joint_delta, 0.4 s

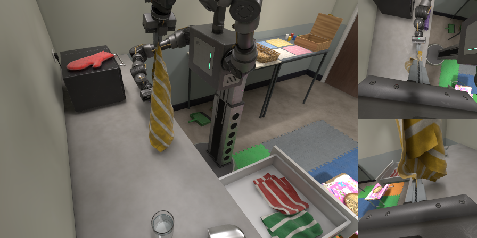R joints 72 22 -88 102 -17 12 68, 467 124 1088, -11 96 -24, 99 12 -1, 2. L joints 156 24 -132 79 -66 76 -124, 489 210 1449, -1 -44 -90, -100 7 -3, 2. Torso joints 807. Camera 780 1005 1739, -34 -70 -63, -90 44 0

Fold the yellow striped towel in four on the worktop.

R511527510574489411538498 L490511523495437483619501
